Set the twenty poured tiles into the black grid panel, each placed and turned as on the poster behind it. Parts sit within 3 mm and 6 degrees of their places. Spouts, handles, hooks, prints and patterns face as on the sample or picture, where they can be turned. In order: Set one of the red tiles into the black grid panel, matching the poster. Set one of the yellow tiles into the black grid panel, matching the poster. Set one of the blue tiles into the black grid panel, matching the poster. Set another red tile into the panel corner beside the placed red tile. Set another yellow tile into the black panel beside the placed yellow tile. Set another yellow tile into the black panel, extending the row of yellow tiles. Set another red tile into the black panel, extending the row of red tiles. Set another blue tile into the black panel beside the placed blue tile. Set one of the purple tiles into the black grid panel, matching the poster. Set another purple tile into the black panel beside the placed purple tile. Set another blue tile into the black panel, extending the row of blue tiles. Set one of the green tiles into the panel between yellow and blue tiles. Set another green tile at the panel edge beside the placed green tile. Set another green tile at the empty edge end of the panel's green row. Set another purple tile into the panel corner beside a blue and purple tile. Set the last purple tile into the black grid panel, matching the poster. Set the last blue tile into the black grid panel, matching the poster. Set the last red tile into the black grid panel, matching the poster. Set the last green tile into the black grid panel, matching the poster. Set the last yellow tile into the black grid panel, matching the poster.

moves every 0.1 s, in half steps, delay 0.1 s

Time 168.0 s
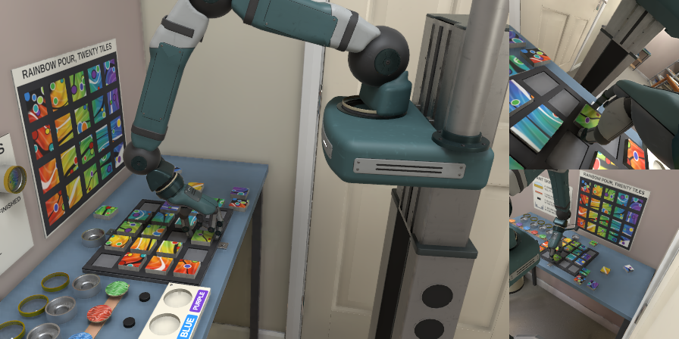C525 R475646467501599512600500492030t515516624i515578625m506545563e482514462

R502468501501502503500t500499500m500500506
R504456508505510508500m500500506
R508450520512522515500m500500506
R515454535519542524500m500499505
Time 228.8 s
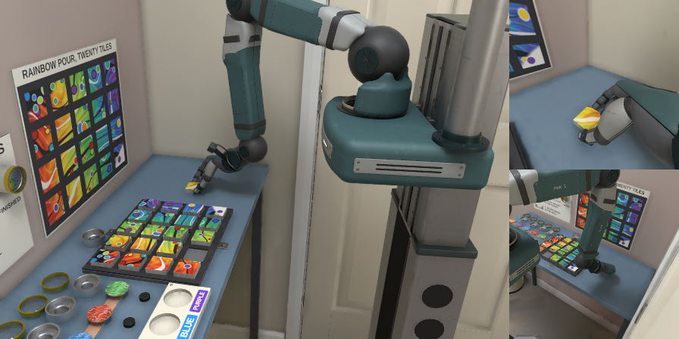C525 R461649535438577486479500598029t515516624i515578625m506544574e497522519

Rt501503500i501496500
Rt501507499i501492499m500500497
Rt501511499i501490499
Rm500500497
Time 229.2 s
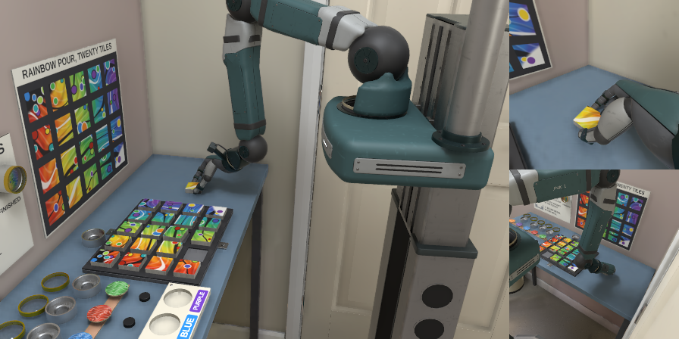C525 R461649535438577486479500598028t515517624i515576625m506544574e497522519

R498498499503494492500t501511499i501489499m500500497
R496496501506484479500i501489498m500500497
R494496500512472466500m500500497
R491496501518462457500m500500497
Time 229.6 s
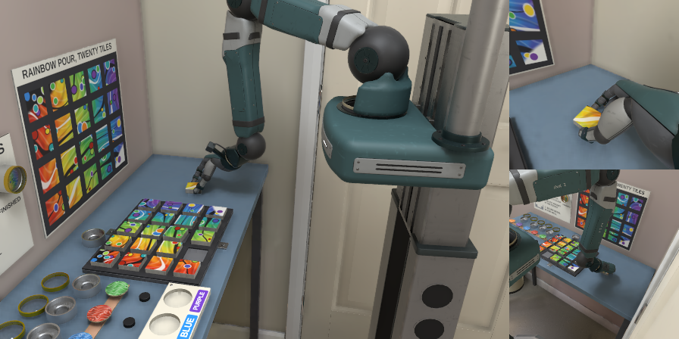C525 R461649535445582485473500596026t515518624i515576626m506544569e497520518

R489494500520452456500
R490496498524448458500t500511498m500500497
R492498497524448464500
R495498496520456473500m500500497
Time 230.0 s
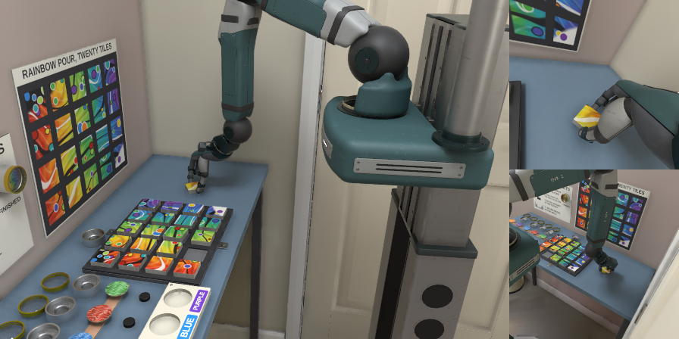C525 R460649535478597486443499582025t516519624i515574625m506544566e499511515

R497488497514470484500
R499474497
R498460493504490495500m500501499
R500448483504482489500
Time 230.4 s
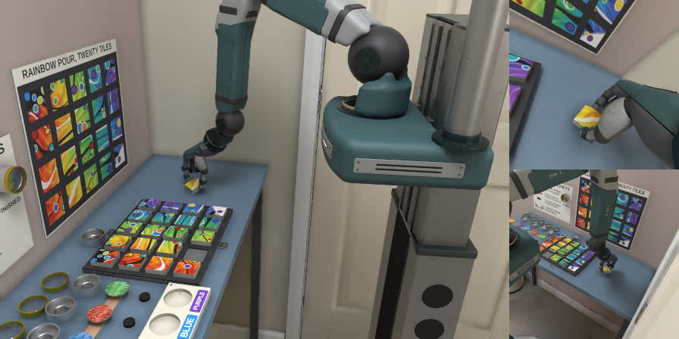C525 R460646535494600493426500567025t515519624i515575625m506544563e499507513

R500448466508466479500
R500454447512448468500
R500464436512434462500
R502474430512426462500
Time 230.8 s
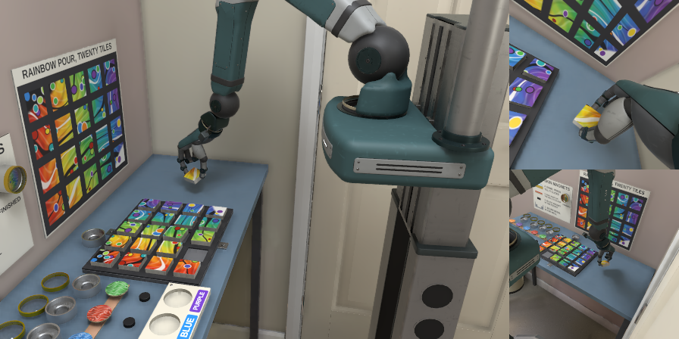C525 R461635528510599500412509546025t515519624i515575625m506545563e502495506

R503480429512424462500
R504486429509422465500
R506490430508422467500
R506492430505420468500
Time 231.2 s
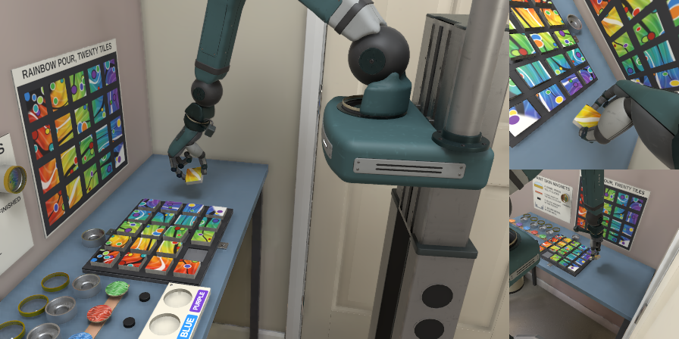C525 R462631515532592521406534495025t515519624i515575625m506545563e502490496

R509494429505420470500
R511496429502420471500
R510498431502420471500
R511500434499418472500
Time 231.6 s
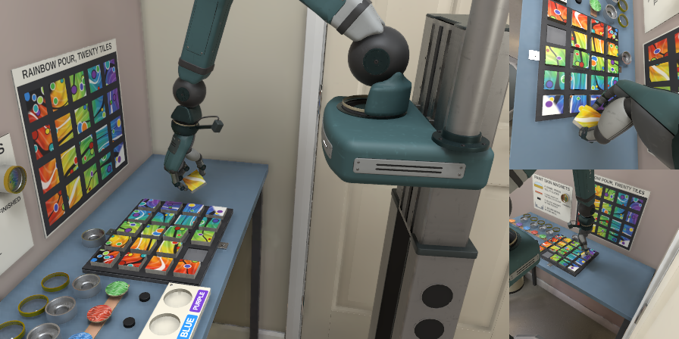C525 R464629501532584545434554447025t515519624i515575625m506545563e499488486

R515502435497418473500
R514502437495420473500
R514500439492420474500
R515502442491420473500
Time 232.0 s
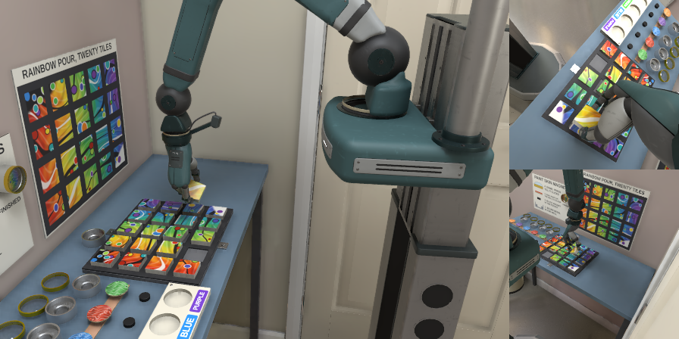C525 R467629485513580559496560420025t515519624i515575625m506545563e495490473

R516504444489420472500
R516506444487420472500
R513508445484422473500
R512510445482422472500
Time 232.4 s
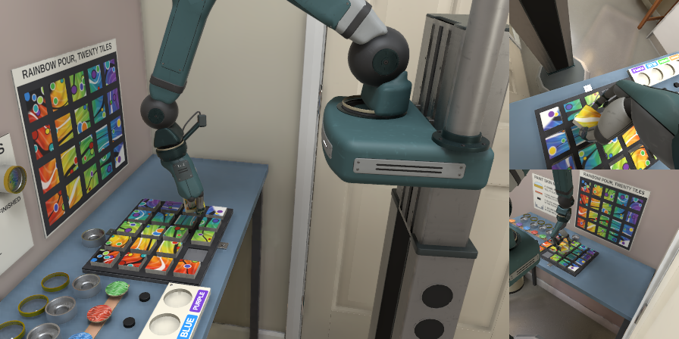C525 R469630472494584554555548431025t515519624i515575625m506545563e493494463

R511514447479422469500
R511518447477424468500
R508522450477430468500
R506528455479440471500
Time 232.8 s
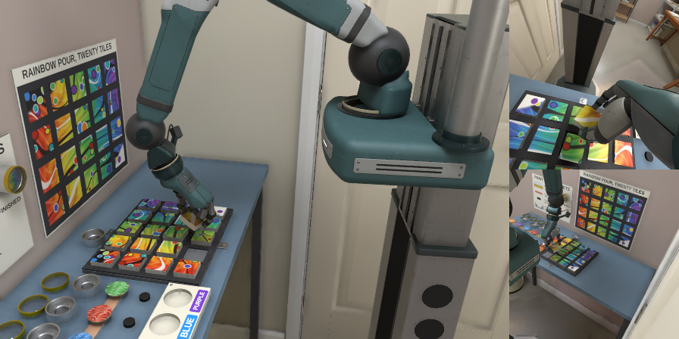C525 R471633461488592537590526465025t515519624i515575625m506545563e490499456

R504534465483454477500
R502538477488470485500
R502530488492484493500
R501514496
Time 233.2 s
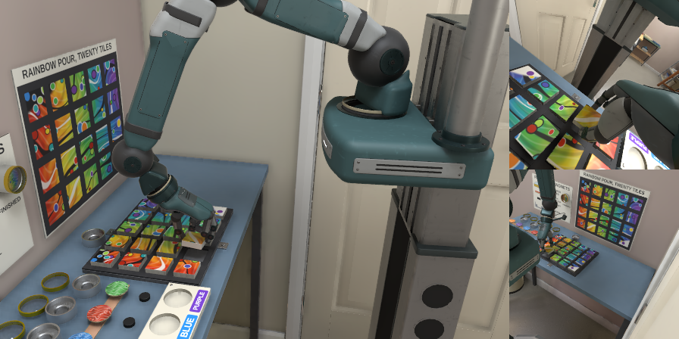C525 R472640452495598521600506497025t515519624i515575625m506545563e487509449

hold
R499500502
hold
R498504499
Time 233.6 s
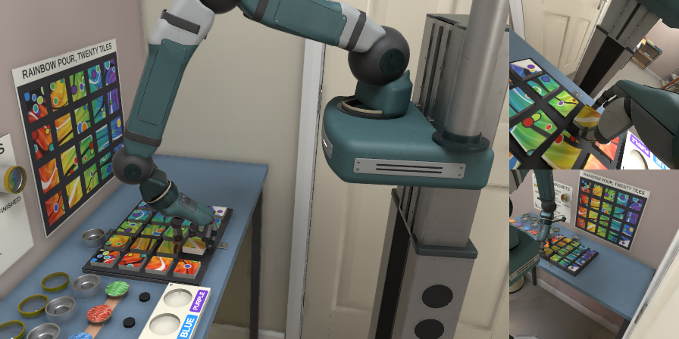C525 R473642451495598519600505499025t515519624i515575625m506545563e486511448

R497512497503502499500
R497518497503504499500
R498516499502502501500
R499510502
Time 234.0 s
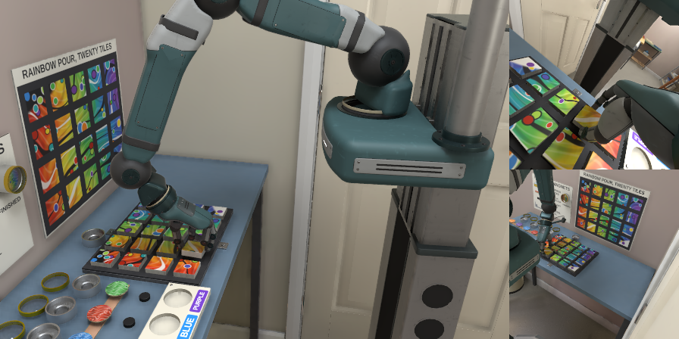C525 R472644451496598521600505498025t515519624i515575625m506545563e485514448

R501506503
R503502503
R503500503501500498500
R501502503501502496500
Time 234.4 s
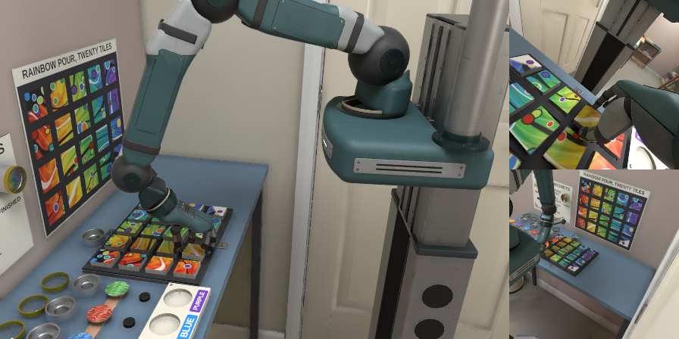C525 R472646451495598521600505498025t515519624i515575625m506545563e485515448

R500504500503500492500
R498504499503500492500
hold
R502502501501500498500t502510499
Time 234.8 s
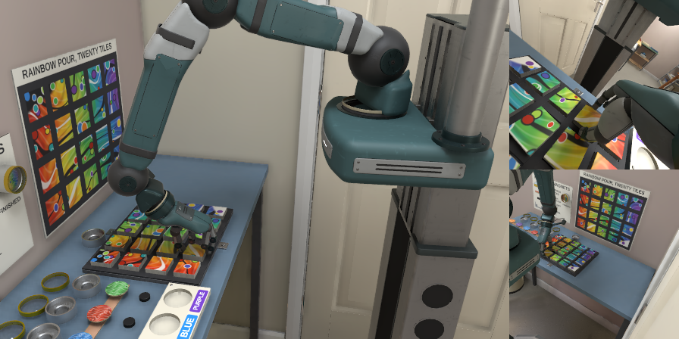C525 R472646451500597522600500497025t515519624i515575625m506545563e484518448

hold
hold
R502500501t501505499i500495499
Rt499500500i500501500
R501498503t500498500i500503500
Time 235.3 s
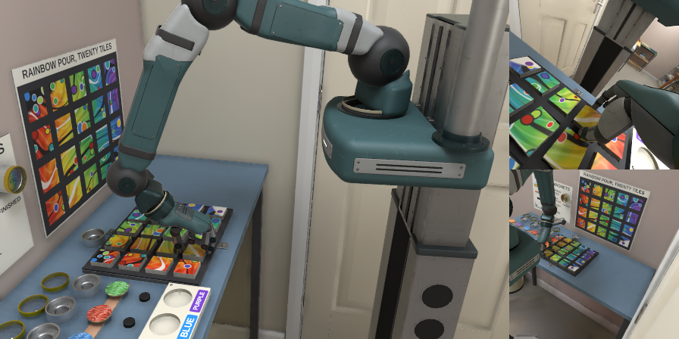C525 R473646451500597523600500497026t515518624i515574625m506545563e484518447

Rt500498500
hold
hold
R500500500
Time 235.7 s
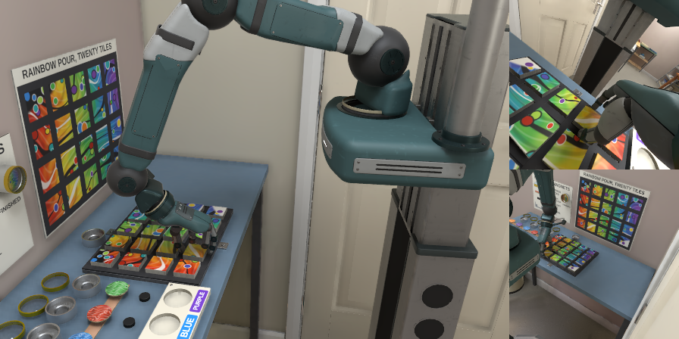C525 R473646451501597523600500497030t515516624i515577625m506545563e484518448

hold
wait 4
R500496500
R500488500
R500478500
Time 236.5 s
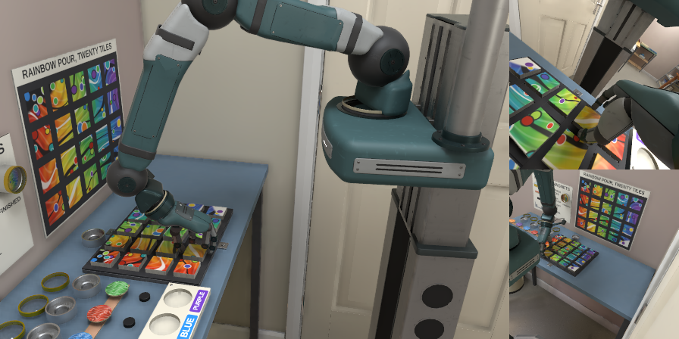C525 R473646451501597523600500497030t515516624i515577625m506545563e484517448

R497472503m500499505
R483462513499504497500i500501500m500498507
R466460528500508494500m500499509
R446474544500512489500
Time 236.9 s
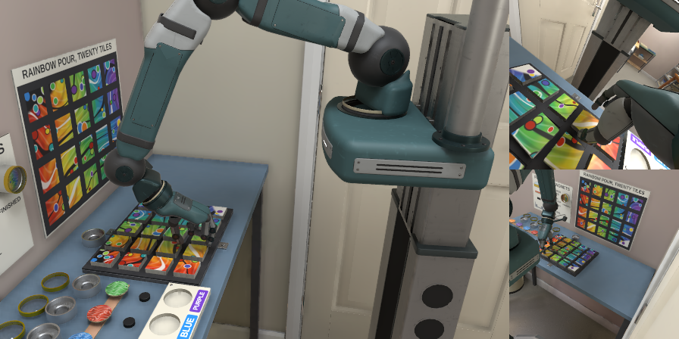C525 R470638453502597522600499495029t515516624i515578625m506543568e485513451

R434494553498514487500m500501504
R444514543500512489500m500500502
R465526526500508494500m500500502
R487518508
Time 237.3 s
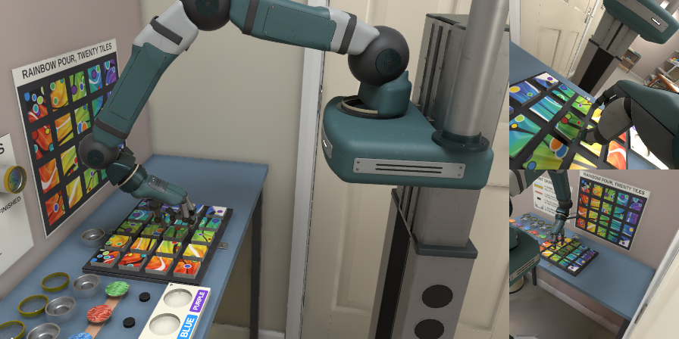C525 R460637463512597520599491486030t515516624i515578625m506544573e481521459

hold
R501500498
R500500500500500500500
hold
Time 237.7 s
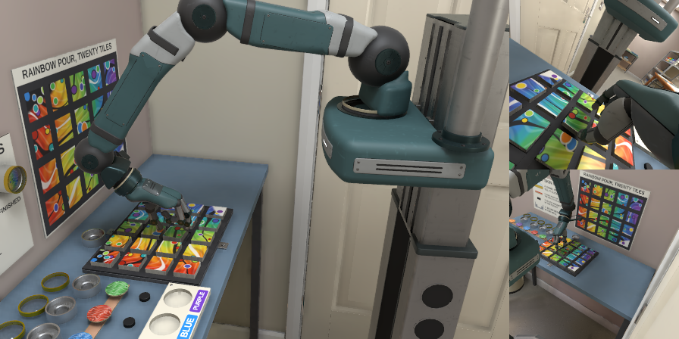C525 R458640464513597520598490485030t515516624i515578625m506543574e479525460

R500502500
R501510498
R499516497
R498514499
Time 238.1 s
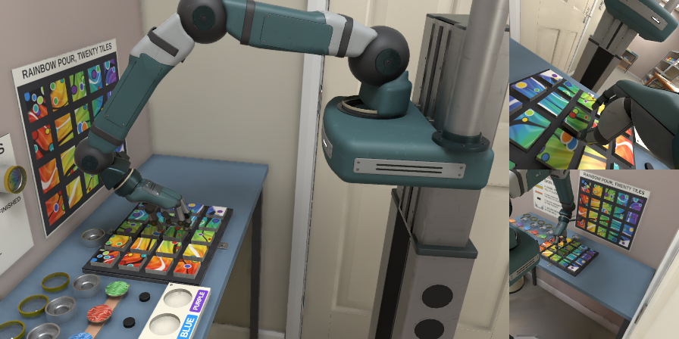C525 R458640464513597520598490485030t515516624i515578625m506543574e479526460

R500510500
R504508499
R508504501
R508502501
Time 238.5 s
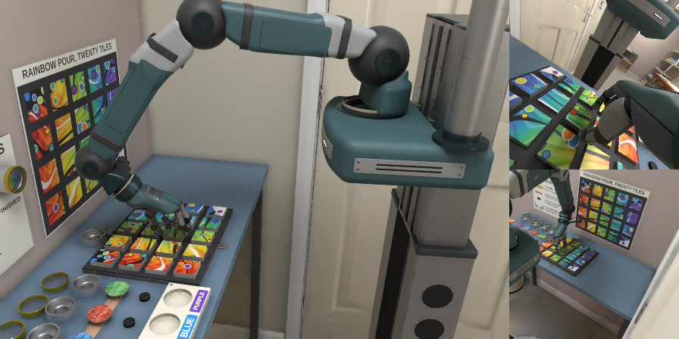C525 R458643464513597521598490485030t515516624i515578625m506543574e479528460

R508500501
R506500500
R504500501
R502496501
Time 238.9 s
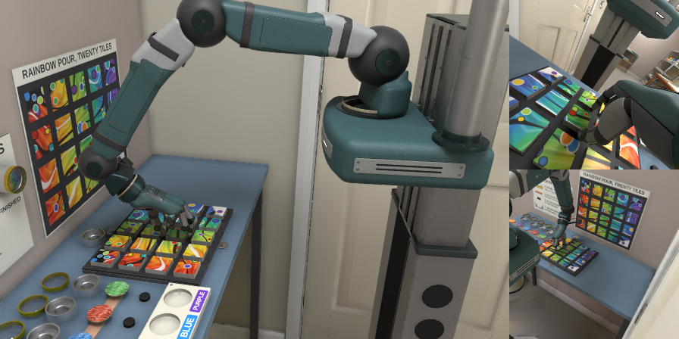C525 R460643464513597521598490485030t515516624i515578625m506543574e479527460

R497490501
R497484501
R498480499
R500486500
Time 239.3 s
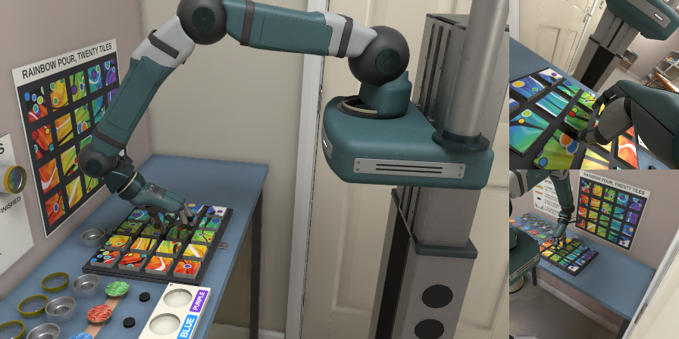C525 R459641464513597520598490485030t515516624i515578625m506543574e479525460

hold
hold
hold
R500468506500502500500
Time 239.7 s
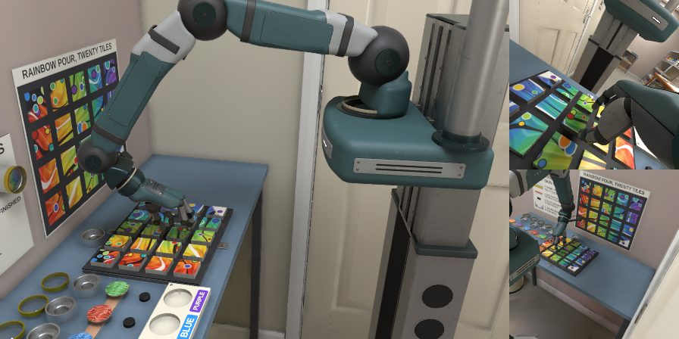C525 R459640464513597520598490485030t515516624i515578625m506543574e480524460

R500434517499504502500
R504414546499512504500
R508412577501522504500
R509432605500530506500
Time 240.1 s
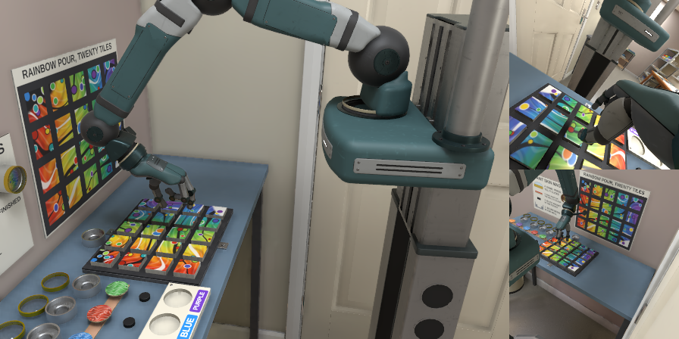C525 R460623474512597519597492476030t515516624i515578625m506543574e484509468

R509458620501534509500
R510486614501532509500
R509508597502528507500
R506526566502520505500
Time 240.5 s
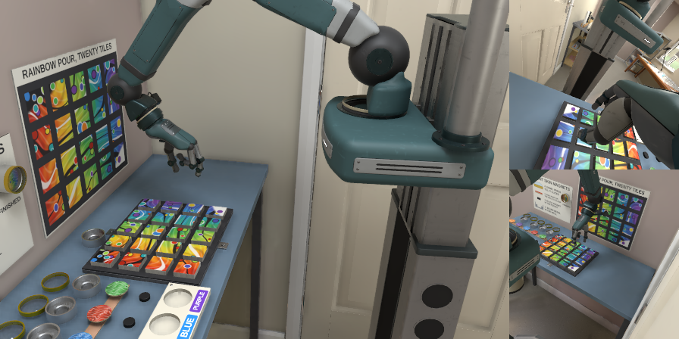C525 R462618496510598516590498456030t515516624i515578625m506543574e488503482

R502532535503512503500
R500522511
R498508499
hold
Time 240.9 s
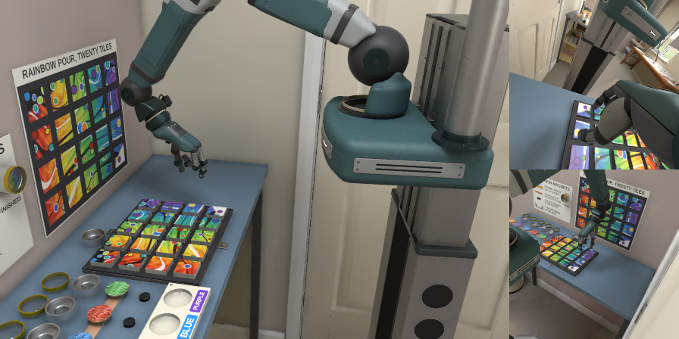C525 R463623504510598517586500449030t515516624i515578625m506543574e488506490

hold
hold
hold
hold
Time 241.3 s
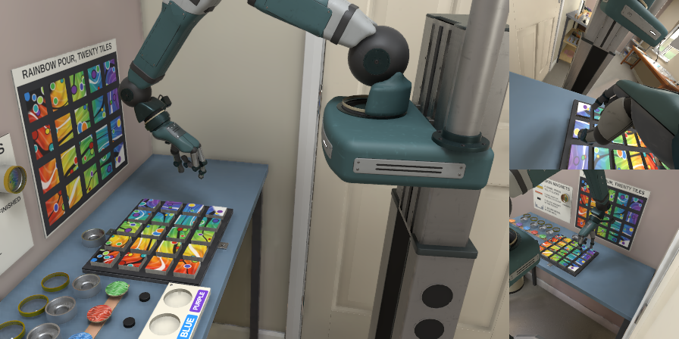C525 R463623503510598517586500449030t515516624i515578625m506543574e488507490

hold
hold
hold
hold
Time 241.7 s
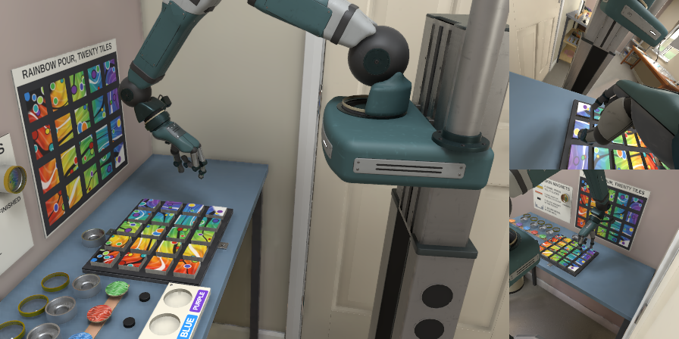C525 R463623503510598517586500449030t515516624i515578625m506543574e488507490

hold
hold
hold
hold
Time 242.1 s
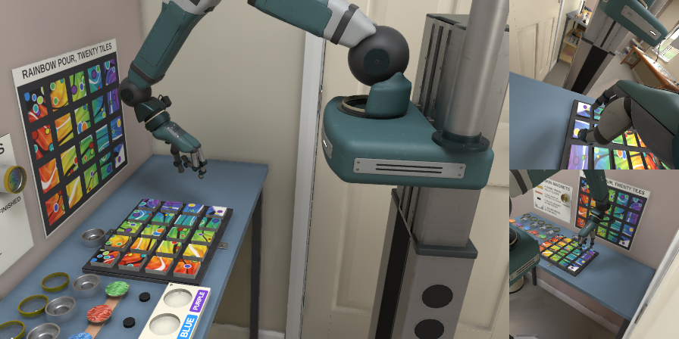C525 R463623503510598517586500449030t515516624i515578625m506543574e488507490

done
